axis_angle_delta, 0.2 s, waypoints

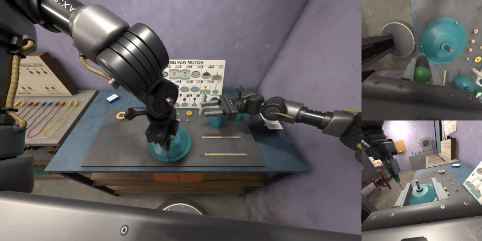R 509 -62 217, -19 98 -6, 98 19 0, 50. L 336 81 217, 0 0 -100, 98 -21 1, 29. Base. Head 6 50. Camera 127 7 586, 64 6 -77, 10 -100 0

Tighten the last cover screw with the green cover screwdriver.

right position: 0.0 0.0 0.0; rotation: 0.33 -0.82 0.46 0.1
left position: 0.1 0.0 -0.5; rotation: 0.00 0.00 1.00 13.7; gripper: 0.0
base: 0.0 0.0 0.0
